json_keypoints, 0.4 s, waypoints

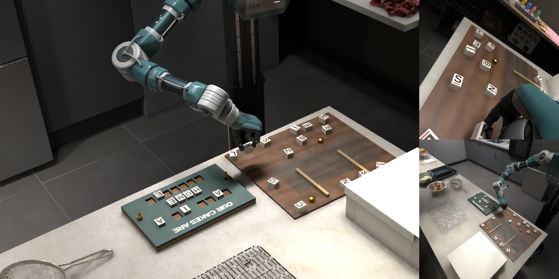R 410 -166 86, 0 0 -100, -5 100 0, 12, tips 15 27 124, 15 65 126, 6 44 65, -9 40 58, -21 40 52. Base. Camera 1990 -693 1268, -80 21 -57, 30 95 -7
{"arm": {"points": [410.2, -166.2, 206.5, 411.1, -182.3, 86.5, 409.6, -150.0, 86.5], "thumb": [14.9, 27.0, 124.4], "index": [15.4, 64.8, 125.6], "middle": [6.2, 43.8, 65.1], "ring": [-9.5, 40.3, 57.9], "little": [-21.1, 39.7, 52.4]}, "base": [0.0, 0.0, 0.000]}

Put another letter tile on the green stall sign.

{"arm": {"points": [415.7, -224.2, 206.1, 412.5, -232.3, 86.0, 420.6, -214.0, 86.2], "thumb": [15.9, 40.6, 120.5], "index": [17.2, 51.5, 121.7], "middle": [6.2, 44.8, 62.6], "ring": [-10.5, 41.5, 56.7], "little": [-21.1, 40.5, 51.5]}, "base": [-0.2, -0.1, 0.000]}
